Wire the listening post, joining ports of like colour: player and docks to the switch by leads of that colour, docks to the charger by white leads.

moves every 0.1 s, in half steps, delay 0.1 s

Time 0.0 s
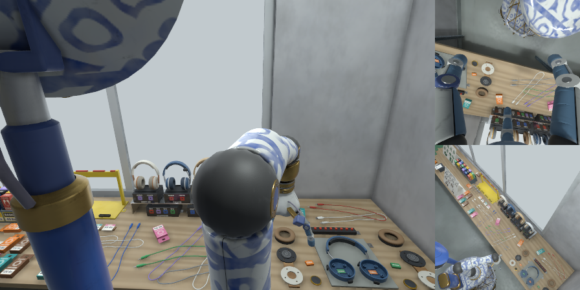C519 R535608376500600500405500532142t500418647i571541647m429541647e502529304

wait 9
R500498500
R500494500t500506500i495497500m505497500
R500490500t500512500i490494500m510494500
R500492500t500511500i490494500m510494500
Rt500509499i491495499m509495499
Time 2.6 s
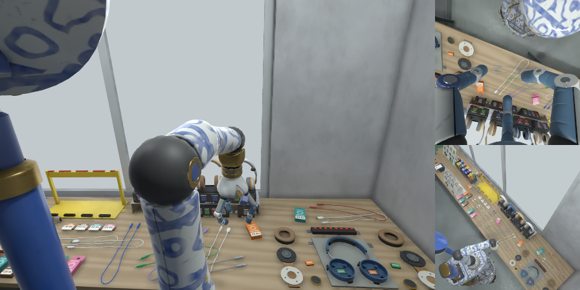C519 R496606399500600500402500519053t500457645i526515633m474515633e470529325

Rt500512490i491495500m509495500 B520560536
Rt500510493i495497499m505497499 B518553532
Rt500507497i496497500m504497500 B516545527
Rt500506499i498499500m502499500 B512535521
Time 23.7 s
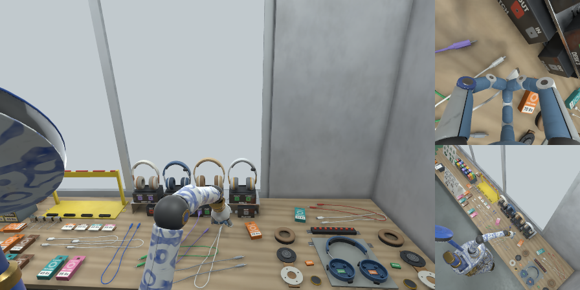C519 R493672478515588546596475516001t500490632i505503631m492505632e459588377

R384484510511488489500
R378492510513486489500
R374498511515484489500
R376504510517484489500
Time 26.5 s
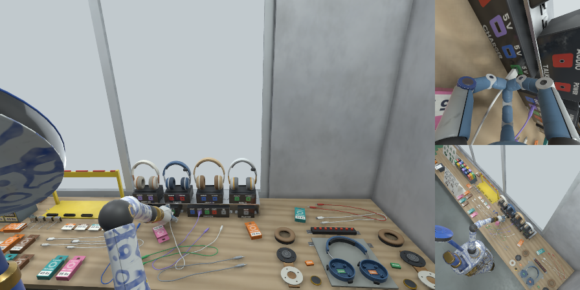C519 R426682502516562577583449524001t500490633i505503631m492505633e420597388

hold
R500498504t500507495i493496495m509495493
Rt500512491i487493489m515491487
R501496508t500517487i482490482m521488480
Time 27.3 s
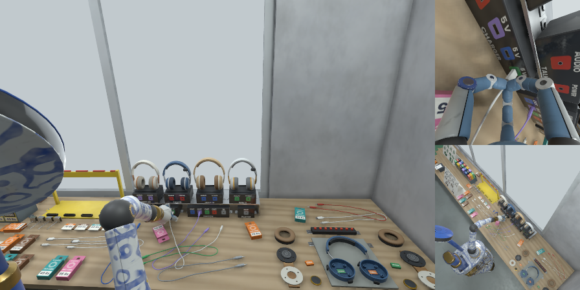C519 R426681503516562577583449524000t500491633i504503631m492505633e420597388

R501500516
R502500518
R502502518
hold
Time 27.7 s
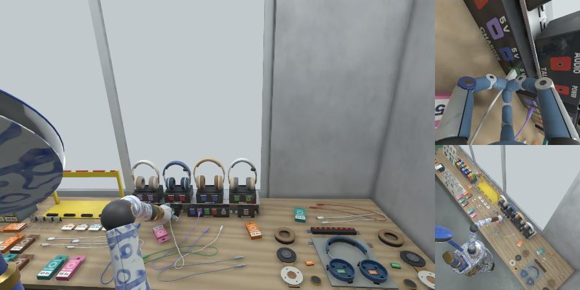C519 R426681503516562577583449524000t500490633i504502631m491504633e421597389

R501500514
R501500508
R500498504
R500500500
R500500500
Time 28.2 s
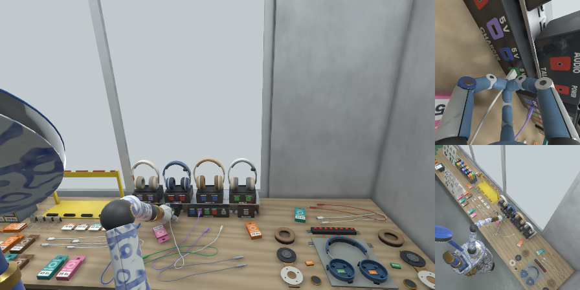C519 R426681503516562577583449524000t500490633i504502631m491505633e420597389

R500500500
hold
hold
R501492488500502500500t500515488i484491484m520489482
R504482474498504500500t500506493i494496492m510495490
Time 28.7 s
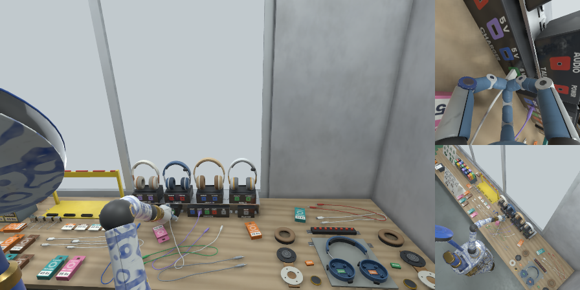C519 R426681503516561577583449524000t500491633i504503631m492505633e420597388

R514468451496510502500t500495498i507504499m497502497
R529456433494520504500t500489501i511507501m490506501
R550454424490532505500i510506503
R571456418487542507500
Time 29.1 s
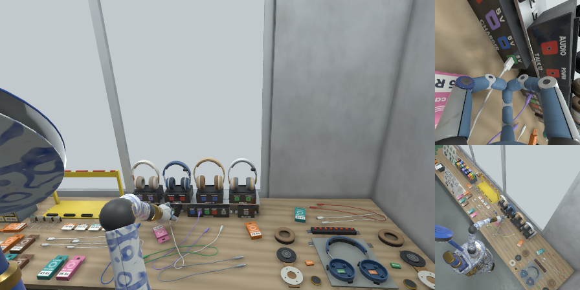C519 R429675495520563575585451518007t500487631i509505630m490506630e425591381

R587462416485550509500
R594468420485556511500
R598478422485560515500
R600484421485562517500
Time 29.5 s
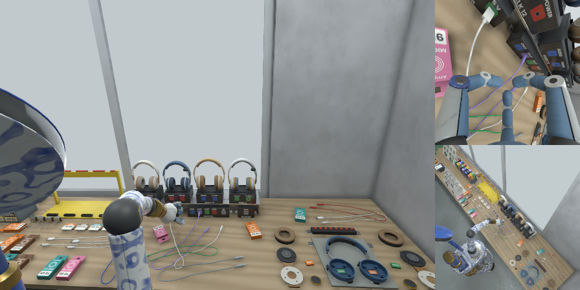C519 R446667477538571559590457494020t500482633i515509633m484509632e434585370

R602490421487562517500
R604494419490562519500
R604500419492562519500
R606504419494560519500
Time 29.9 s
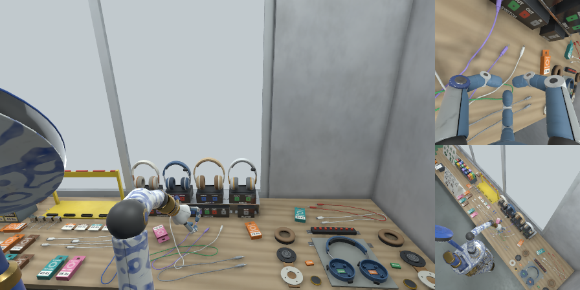C519 R469665458548582531583468455021t500481633i515509633m484509632e440583364

R604510421495552516500
R602514423497546514500
R589520434499536510500
R574526448501524508500
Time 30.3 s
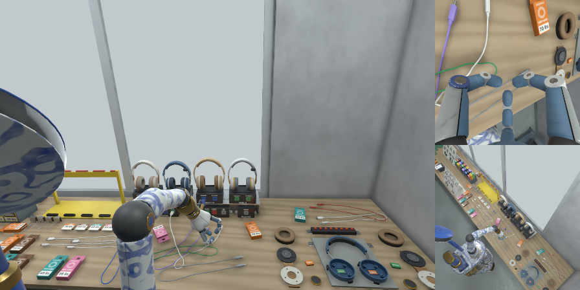C519 R490668442546588512566476429021t500481633i515509633m484509632e445582362

R553532465500512504500
R537534481
R518524495
hold
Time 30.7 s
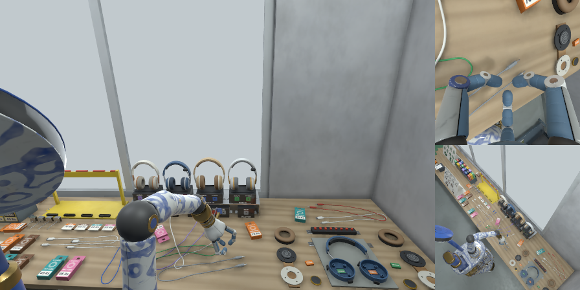C519 R500675436544589509561478424021t500481633i515509633m484509632e446582363

hold
hold
R514520501
R526540504
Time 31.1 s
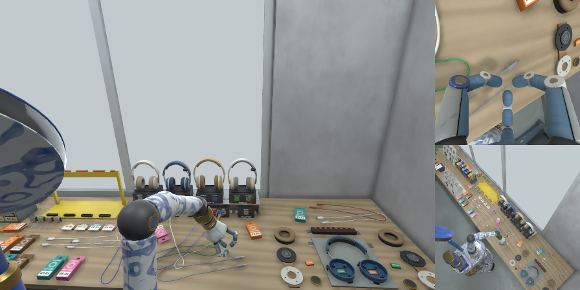C519 R501675436544589509561478424021t500481633i515509633m484509632e446582363

R533554505498502498500
R531556505
R520550504
R512536501
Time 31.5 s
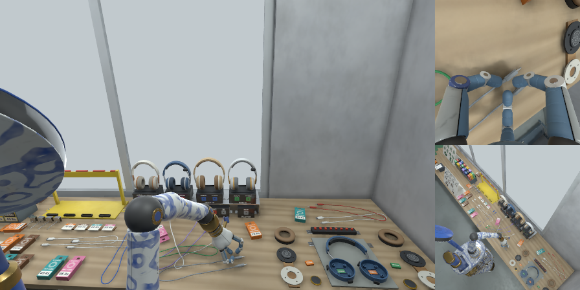C519 R507687437545589507560476423021t500481633i515509633m484509632e446585373

R504518500
hold
hold
Rt500505501i496498500m504497500
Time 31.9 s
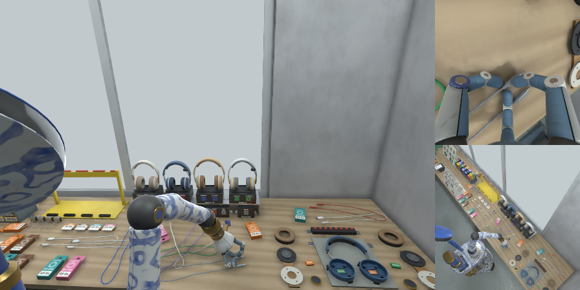C519 R508690437545589508560477423020t500482632i515509633m484510632e446586376

hold
Ri496497500
Rt500504500i496497500m504498500
Rt500500499i500499500m501500500
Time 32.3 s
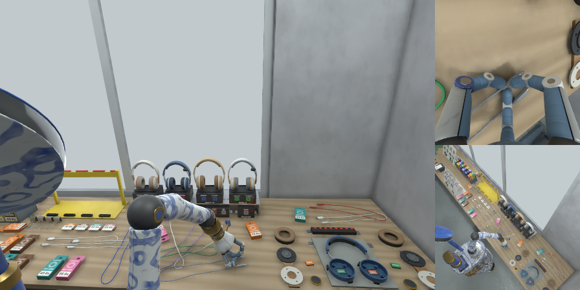C519 R508690437545589508560477423011t500487633i512507632m488507632e446586376

R500504500t500502498i497498498m504498498
Rt500505497i493496496m507496495
Rt500507496i491495495m508495494
Ri493496497
Ri496498500m508494494
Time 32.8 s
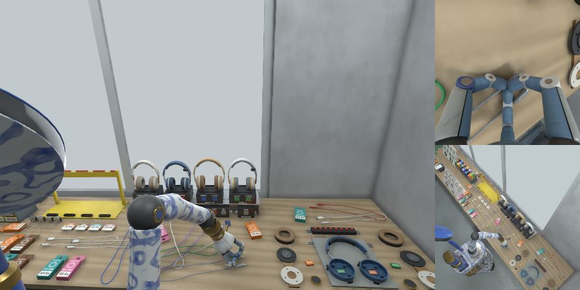C519 R508690437545589508560477423004t500490632i508504628m490506632e446586376

R500496500t500505497i500500502m506495495
R500490500m506494495
R500482500t500506497
R500478500t500504498i498499500m505496496
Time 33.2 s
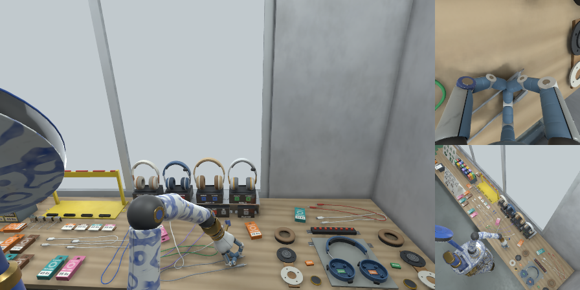C519 R508689437545589508560476423002t500491632i506503628m492506632e446586376

R500476500
R500474500m505496497
R498470500t500503498i499499500m504496497
R498468500i500500501m504497498
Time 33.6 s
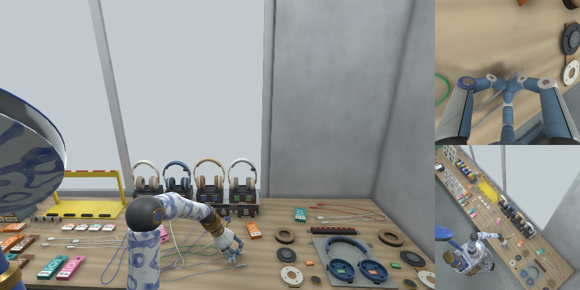C519 R508684437545589508560477423001t500491632i506504629m492506632e447585373

R500472500t500502499m503497498
Ri501501501m502498498
Ri501500501
R500500500m502498498
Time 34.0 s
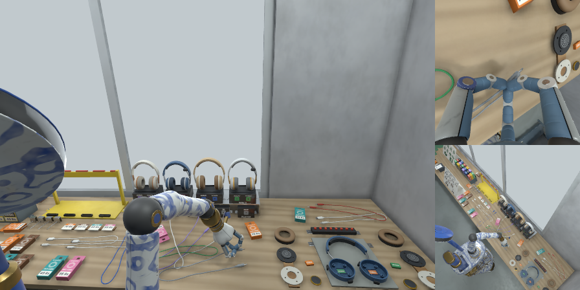C519 R508679437545589508560477423002t500490632i506504630m492506633e447584369

Ri501501502
R502490502500498500500t500503498i500500501m503497497
R504472504500494500500i499499500m504497497
R510458519502484500500
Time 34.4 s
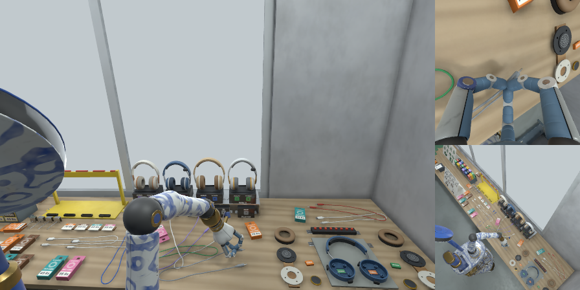C519 R508678437545589508561476424002t500491632i506504630m492506632e447584368

R520456548502466498500
R528468572502448496500t500504498
R533482580501438494500i498499500m504496497
R535494581503432494500i498499499m505496496
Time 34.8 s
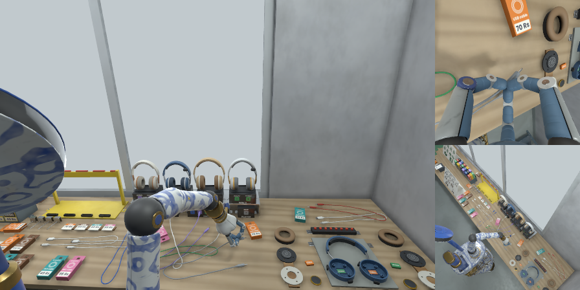C519 R511670446543588519575476439002t500491632i506503630m492506633e448584369

R535502579506430496500t500505497i497498498m506495495
R535512577508428497500i497498498m507495495
R534520575508430497500
R533530578508432497500
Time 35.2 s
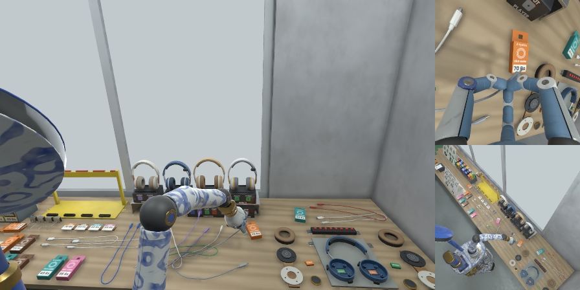C519 R518670463532586540595474480001t500491633i506504630m492506633e457587375

R531542580508434499500
R527546578508442499500
R520540573506458499500
R511528561504474500500
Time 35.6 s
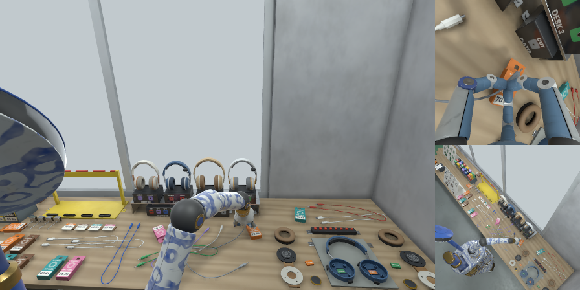C519 R524677480512584554593472523001t500491633i506503630m492506633e475596383

R504518550
R503510534i498498499m506495496
Rt500504497i498499499m505496496
hold
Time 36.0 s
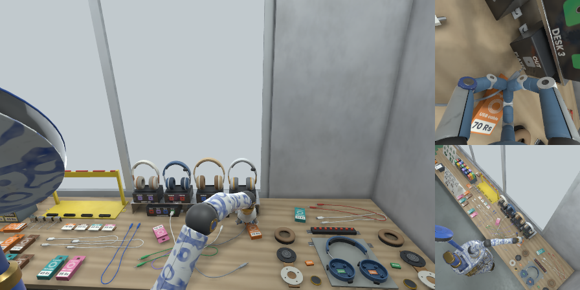C519 R525681490506583556590472533001t500491633i506503630m492506633e481604391

R498498500502500500500
R498500500
hold
hold
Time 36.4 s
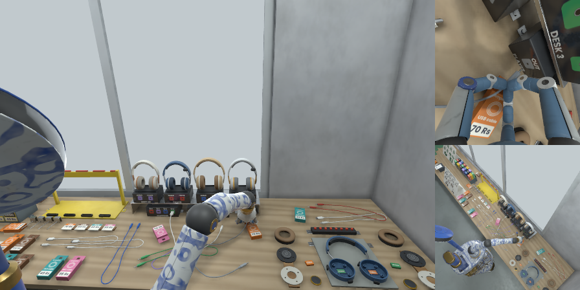C519 R525681491506582556590471532001t500491633i506504630m492506633e481604391

R499494510502500502500
R498490520504500502500
R500496518
R503504510502500500500
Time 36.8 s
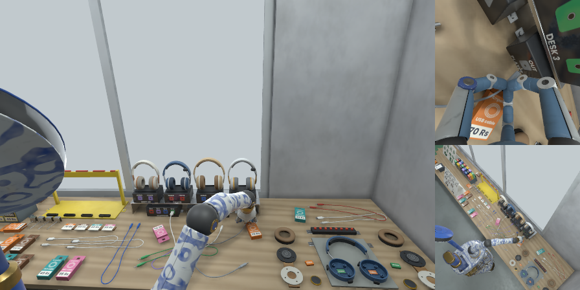C519 R525680493505581558590471532001t500491633i506504630m492506633e482605392

R504506504
R504506504
R502502506
R501498508
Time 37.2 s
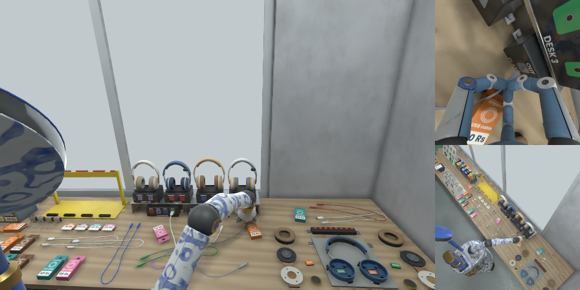C519 R526681494505581558590471532001t500491633i506504630m492506633e482606392

hold
hold
Rt500505497i497498499m506495496
Ri497498498m506495495
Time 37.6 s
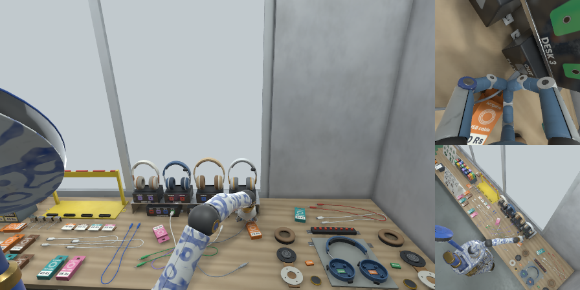C519 R526681495505581558590471532001t500491633i506503630m492506633e482607393

Rt500507495i495497496m509494493
R500500502t500512491i489493490m515490486
R498500504t500517486i483490484m520487479
R499500508m521487479
R499500512
R499502512
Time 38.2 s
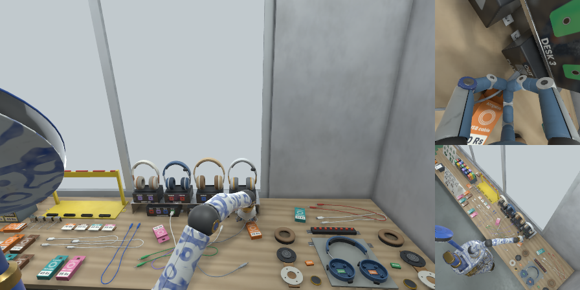C519 R526681496505581558590471532000t500491633i505503630m492506633e482607393

R499500512
R499500514
R499500516
R500500518
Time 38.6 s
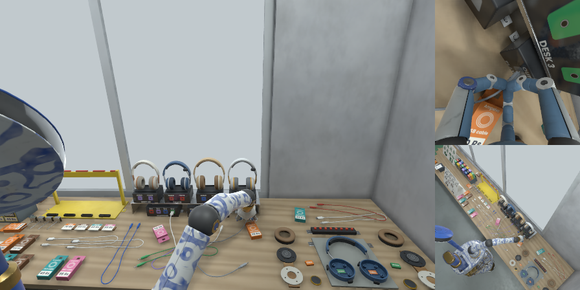C519 R526681497505581558590471532000t500491633i504503629m492506633e482608394

R500502518
hold
hold
R501502508
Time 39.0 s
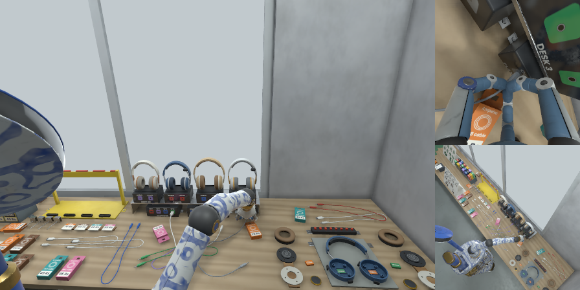C519 R526681498505581558590471532000t500491633i504503629m491506633e482609395

R502500504
R502500498
R499500494
hold
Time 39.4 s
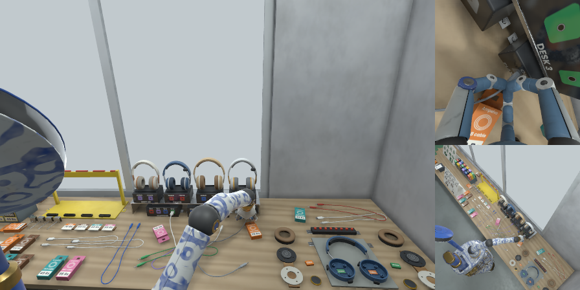C519 R526681498505581558590471532000t500491633i504503630m492506633e482608395

Rt500514489i488492489m518488483
Rt500513491i489493491m516489486
hold
Ri489493490
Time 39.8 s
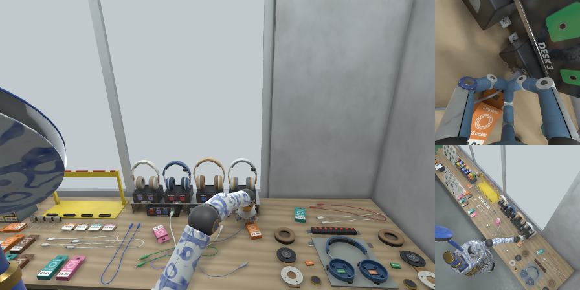C519 R526681497505581558590471532000t500492633i504503630m492507634e482608395

Rm516488485
Rt500513490i488492490
hold
hold
Ri488492489
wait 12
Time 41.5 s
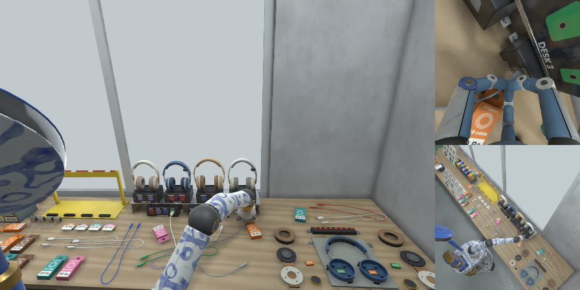C519 R526681497505581558590471532000t500492633i505503631m492507634e482608394

hold
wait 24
R499494490t500512491i489493490m515489486
R498486476t500505494i496497495m508493491
R495472458498502500500t500495498i506503500m497499497
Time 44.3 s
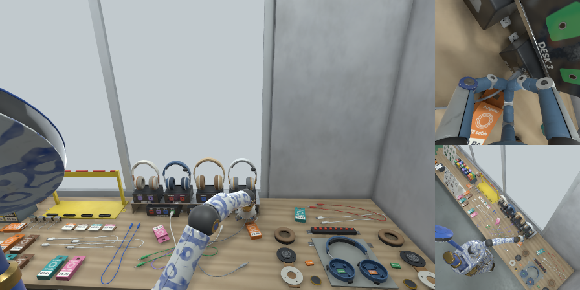C519 R525680497505581558590471532000t500492633i505504631m493507634e482607394

R485460445496506500500t500489501i510506501m490504500
R467450437492510501500
R446444434488514501500t500494501i507504502
R423448442486518501500m497502501
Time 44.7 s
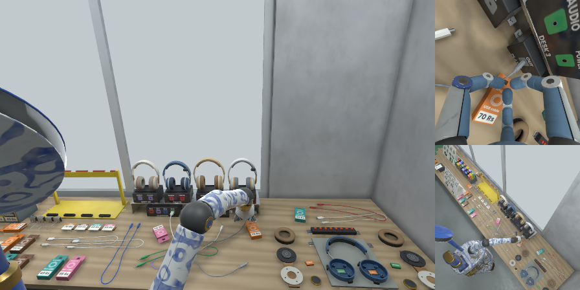C519 R522673486508582556591472529015t500484632i513508632m487507632e476598386

R406462456486518503500
R395482471488518503500
R396502479488516503500
R410522485490510503500
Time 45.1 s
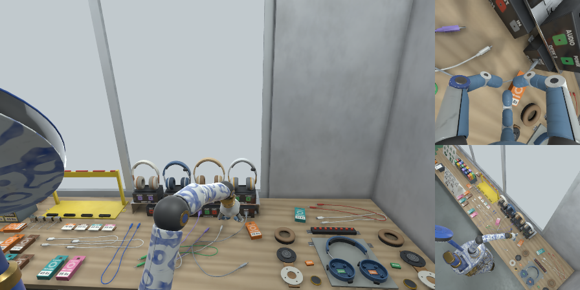C519 R504666476513587548595475520020t500482632i516509633m484509632e461589378

R433534490494506502500
R462540499496504500500
R482538505
R497526506
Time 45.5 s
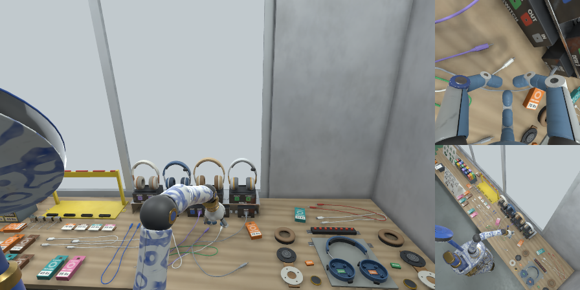C519 R490672474515589543596477515021t500482632i516509633m484509632e454587377

hold
hold
hold
R505518512500496500500
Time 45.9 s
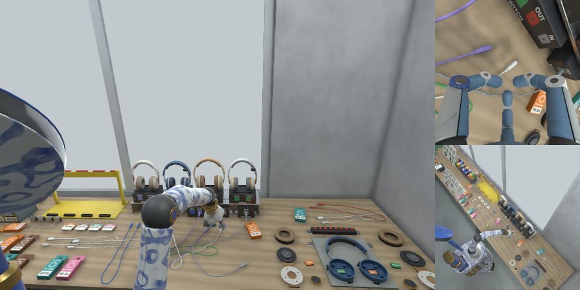C519 R489675475515589543596477515021t500482632i516509633m484509632e455588379

R510540525500494502500
R513554533500494502500
R510554529502494500500
R508548519502496500500
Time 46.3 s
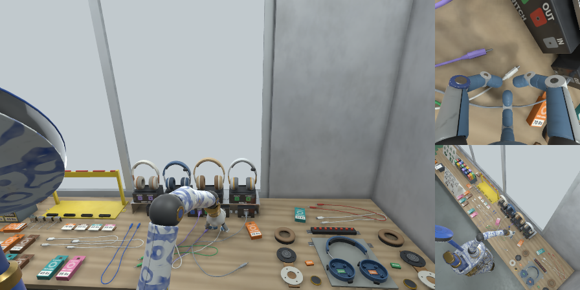C519 R491684480512589543596478519021t500482632i516509633m484509632e457591384

R505536512
R500520504
hold
hold
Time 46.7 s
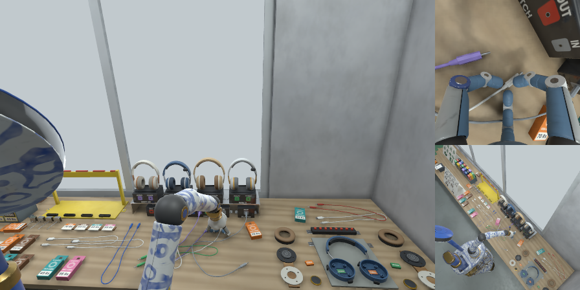C519 R492689482512589544595478520020t500483631i516509632m485510631e460594389

Rt500498502
Rt500501502i498499500m500498501
Rt500504501i496498500m502497501
hold
Rt500503501i496497500m503498501
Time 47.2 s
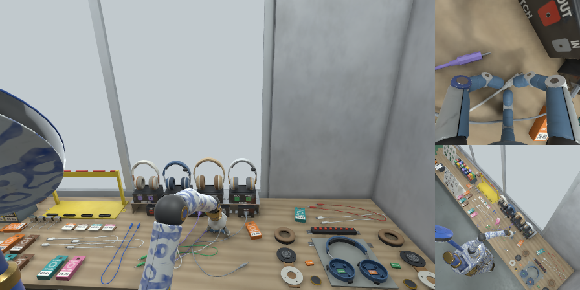C519 R492689482512589544595478520017t500485632i516509632m486509632e460594389

Rt500503501i496497500m503498501
Rm503498501
hold
Rm500499500
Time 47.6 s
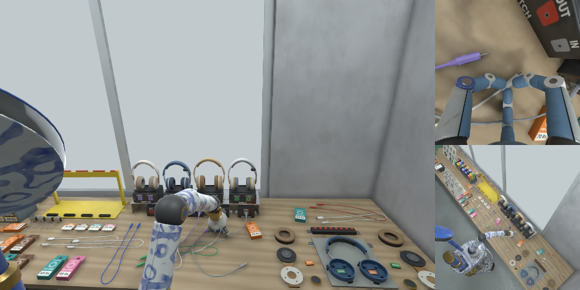C519 R492689482512589545595477519011t500489633i515509632m490506633e460594389

Ri496497500m499500500
Ri499499499m501499499
Rt500503498i496497498m505497497
hold
R500506500t500503498i496497498m505496497
R500500500t500503498m505495496
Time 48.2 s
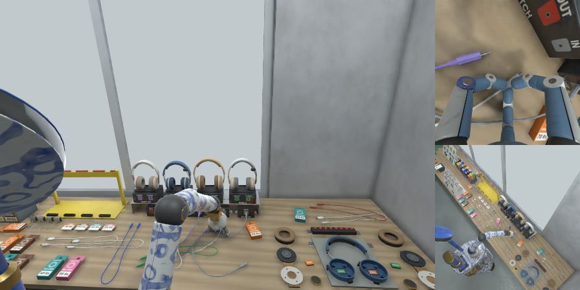C519 R492689482512589545595477519008t500490632i513507630m491507632e460594389

R500492500t500504497i497499500m506495495
R500482500t500505497m506494495
R500476500i497499499m505496496
R500474500t500504498i498498499
